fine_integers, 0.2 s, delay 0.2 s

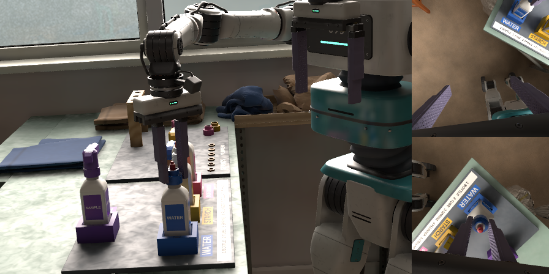R 582 -24 171, 0 0 -100, 100 -5 0, 33. L 361 187 333, 0 0 -100, 0 -100 0, 128. Base. Camera 1236 1092 610, -53 -80 -27, -82 57 -6
58196,-2448,17084,22732,21676,-52,3309,36098,18715,33300,31412,16,12,12800,0,0,0

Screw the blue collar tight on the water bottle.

58240,-2471,17047,27278,15532,16,2822,36106,18709,33296,31410,18,6,12800,-10,-1,-1
